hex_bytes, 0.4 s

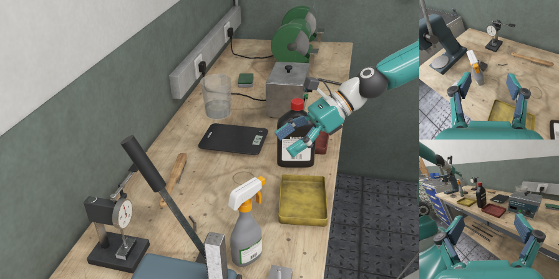R 693 570 1384, -95 7 -32, -32 0 95, 96. L 135 556 845, -84 50 -20, -19 7 98, 72. Camera 832, -4 53 84, 100 8 0

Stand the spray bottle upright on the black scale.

8008008008008008000008736F19AFAB37795CA40D
